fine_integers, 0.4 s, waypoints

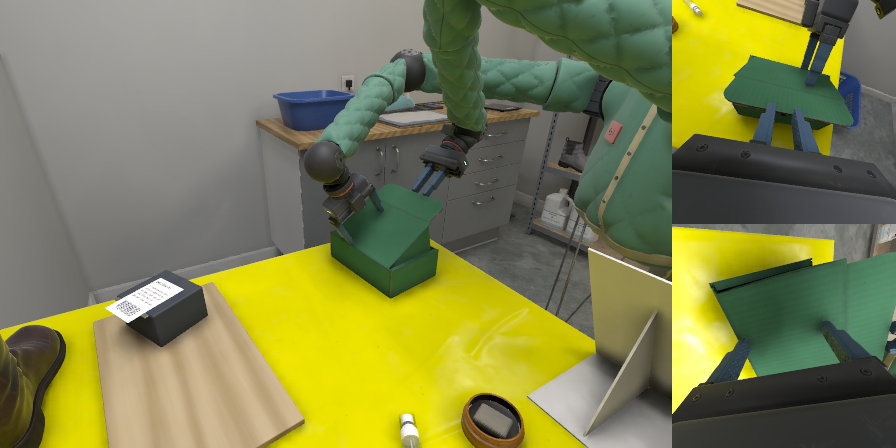R 701 52 869, -38 -37 -84, -61 -59 54, 101. L 563 -18 936, 54 54 -64, 71 -71 0, 24. Base. Camera 633 873 1267, 15 -89 -44, -99 -16 -1
70116,5189,86879,23970,-10162,-2930,10103,56327,-1814,93588,-23891,-9942,-11160,2376,0,0,0

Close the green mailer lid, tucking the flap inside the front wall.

69922,4845,86172,23719,-10070,-3078,10044,56350,-1795,89250,-23843,-9963,-11151,2397,11,15,2
